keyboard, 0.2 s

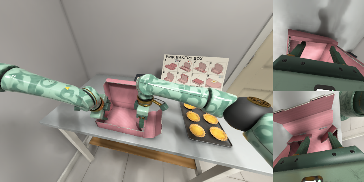R 34 402 283, -3 100 -6, -27 -6 -96, 61. L -169 405 347, 6 88 48, 8 -48 87, 80. Base. Head 12 37. Camera 457, 0 61 80, 100 0 0

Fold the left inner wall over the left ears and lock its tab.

R> f2 L> a2 f4 i3 z3
